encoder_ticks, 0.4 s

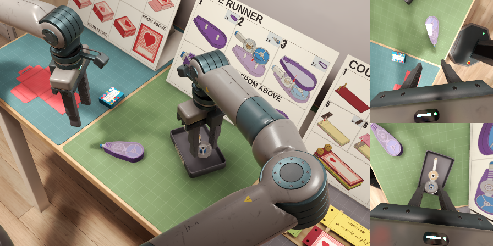R joints 110 33 -106 98 -74 83 -3, 616 -165 64, 0 0 -100, 91 -42 -1, 43. L joints 108 35 -91 118 107 -91 18, 496 125 113, 0 0 -100, -91 -41 0, 64. Torso joints 527. Base. Camera -16 -537 999, 54 37 -76, 58 -81 2
3296,2424,841,3168,1203,2989,2011,43,3278,2444,1018,3395,3268,1010,2249,64,527,0,0,2048

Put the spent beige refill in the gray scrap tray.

3280,2428,835,3174,1186,2975,2014,39,3278,2444,1018,3395,3268,1010,2249,64,527,0,0,2048
